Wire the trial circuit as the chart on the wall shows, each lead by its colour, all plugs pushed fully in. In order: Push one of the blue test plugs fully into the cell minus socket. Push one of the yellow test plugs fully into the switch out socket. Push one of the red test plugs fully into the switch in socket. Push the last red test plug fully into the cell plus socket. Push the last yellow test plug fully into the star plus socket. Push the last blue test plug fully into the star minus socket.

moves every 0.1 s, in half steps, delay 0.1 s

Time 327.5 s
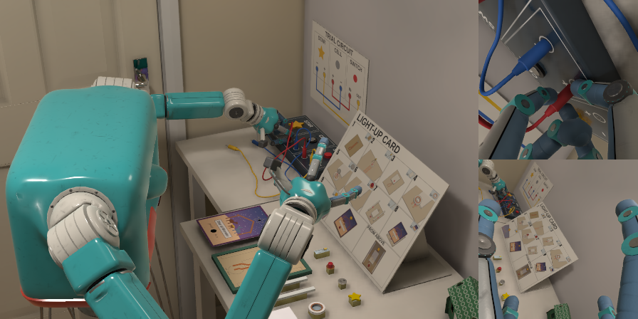C530 R534687550530512595594511469126t500427623i572500623m500572623r428500623e480738476 L532780773573560534452579463000t500523623i511500626m500517579r490500625e425740735

L498508501r514500493
L500502500t500504501r516500491
L501492502
L502482499
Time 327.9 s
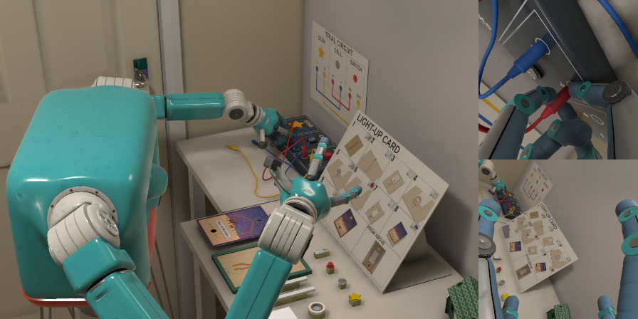C530 R534687550530512595594511469126t500427623i572500623m500572623r428500623e480738476 L532780773572560534451579463000t500523623i512500626m500517579r492500624e425739735

L502480499
Lt500500501r502500499
Lt500499500r502500499
Lr503500498
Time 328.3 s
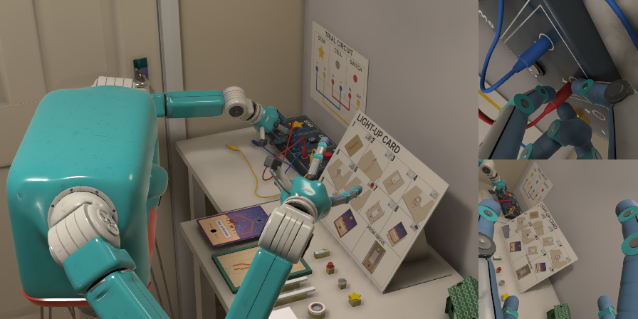C530 R534687550530512595594511469126t500427623i572500623m500572623r428500623e481738476 L532779773572561534451579463000t500525624i511500626m500517579r491500624e425739736

L503492501i493500497r506500497
Li501500500r501500498
Lr498500499
Lr494500500
